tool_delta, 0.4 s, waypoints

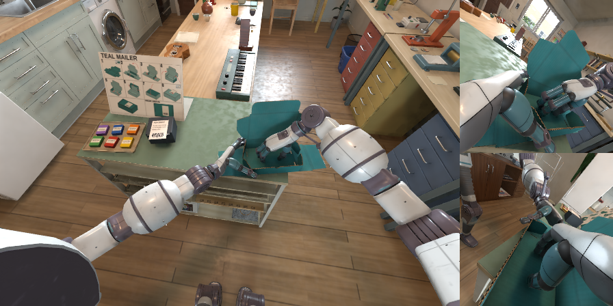R 187 680 449, -4 100 0, -100 -4 -8, 55, tips 21 20 153, 30 95 155, 6 96 155. L 95 666 428, 95 32 1, 2 -1 -100, 119, tips 27 19 150, 36 -174 122, 5 -169 143. Base. Head 8 55. Camera 1505, 0 82 57, 100 0 0

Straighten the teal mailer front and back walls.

R502502512496500500485t502506500i500500500m500499500 L500498496492499503500t494494502i494545529m501544511 B500500500 E500499
